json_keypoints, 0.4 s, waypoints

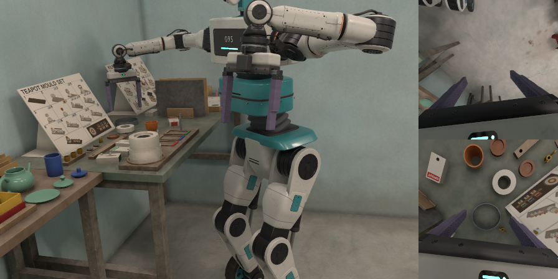R 304 -646 94, 0 1 -100, 99 -13 0, 128. L 405 421 233, 20 6 -98, -26 97 0, 128. Base. Camera 1024 1227 496, -51 -81 -29, -84 55 -6
{"right": {"points": [303.5, -646.9, 214.3, 230.7, -636.6, 94.2, 377.2, -655.1, 94.5]}, "left": {"points": [380.6, 414.6, 350.3, 386.1, 492.8, 233.1, 424.1, 349.8, 232.9]}, "base": [0.0, 0.0, 0.000]}

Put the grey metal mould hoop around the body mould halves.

{"right": {"points": [298.1, -673.3, 171.5, 225.0, -660.7, 51.7, 370.6, -685.4, 51.3]}, "left": {"points": [380.8, 414.6, 350.2, 386.2, 492.8, 233.1, 424.2, 349.8, 232.8]}}
